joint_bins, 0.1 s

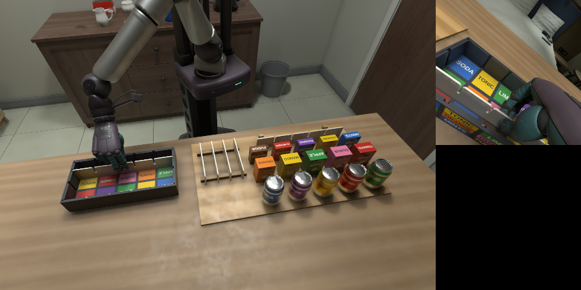R joints 50 38 -26 92 73 49 -99, 368 -466 52, 9 0 -100, 95 -30 9, 0, tips 15 39 124, 24 55 125, 6 54 126, -10 43 56, -22 42 51. Torso joints 560. Base. Camera 905 -419 623, -59 31 -74, 49 87 -3

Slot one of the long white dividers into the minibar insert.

127 124 126 128 124 129 133 18 128 126 128 128 130 128 128 130 128 128 128 128 128 128 128 128 128 128 128
